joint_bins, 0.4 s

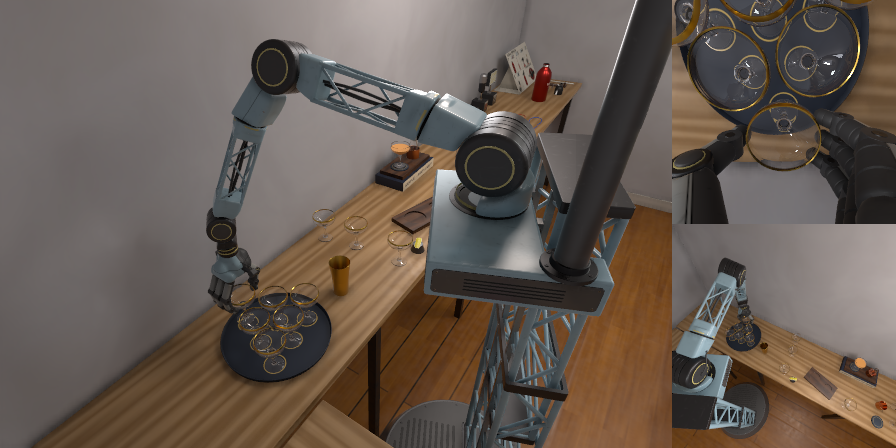R joints 15 70 16 91 -38 25 -38, 740 -31 131, -1 0 -100, 43 90 0, 87, tips 0 -57 176, 30 47 178, 0 53 178, -30 44 178. Torso joints 923. Camera 172 817 1072, 22 -79 -58, -97 -24 -5

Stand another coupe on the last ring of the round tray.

126 134 126 124 127 125 129 120 128 124 128 128 130 128 128 132 128 128 128 128 128
